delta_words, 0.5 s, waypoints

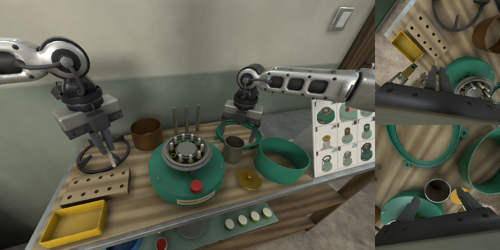R 176 325 398, 0 100 0, 89 0 -45, 90. L -206 254 262, 0 100 0, 64 0 77, 9. Base. Camera 452, 0 58 82, 100 0 0

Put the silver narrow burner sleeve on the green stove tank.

R right 0 tipaway 0 L right 161 up 4 away 49 tipaway 0 close 3 B500500500
